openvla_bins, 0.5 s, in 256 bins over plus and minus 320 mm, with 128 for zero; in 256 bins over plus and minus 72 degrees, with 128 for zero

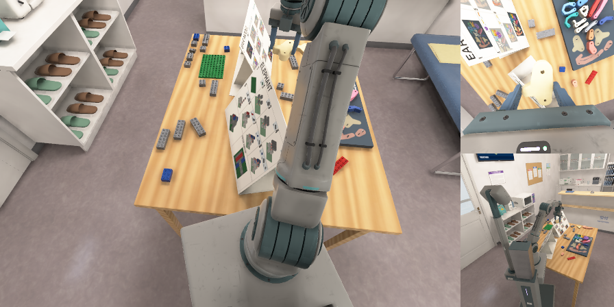R 177 -355 754, 0 53 85, 90 36 -23, 64. Base. Head -16 58. Camera 788, 0 -53 -85

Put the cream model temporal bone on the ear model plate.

172 151 152 128 111 103 125 128 128 128 128 128
